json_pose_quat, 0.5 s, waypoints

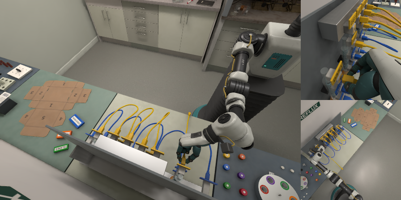R 757 -352 1094, 57 2 -82, 1 -100 -1, 2, tips 13 36 123, 16 60 125, 7 45 63, -10 43 55, -22 42 51. Base. Camera 902 -416 1679, -52 -24 -82, -37 93 -4
{"arm": {"position": [0.757, -0.352, 1.094], "rotation": [0.007, -0.955, -0.006, -0.297], "gripper": 0.002, "thumb": [0.013, 0.036, 0.123], "index": [0.016, 0.060, 0.125], "middle": [0.007, 0.045, 0.063], "ring": [-0.010, 0.043, 0.055], "little": [-0.022, 0.042, 0.051]}, "base": [0.000, 0.000, 0.000]}

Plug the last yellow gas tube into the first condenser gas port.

{"arm": {"position": [0.740, -0.351, 1.090], "rotation": [0.033, -0.937, -0.074, -0.341], "gripper": 0.010, "thumb": [0.013, 0.031, 0.123], "index": [0.015, 0.065, 0.125], "ring": [-0.011, 0.043, 0.056]}}
